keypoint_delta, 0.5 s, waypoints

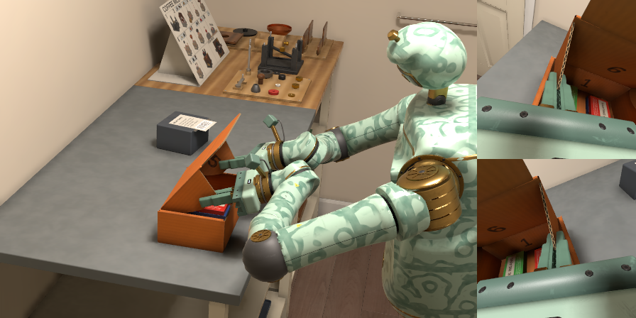R 11 806 1695, -90 33 28, 32 8 94, 2. L -29 807 1508, -94 33 12, 9 -9 99, 2. Base. Camera 1781, 2 42 91, 100 -5 0

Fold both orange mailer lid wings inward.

R505517499496485503492484495 L505515499499479542490486463 B500500500
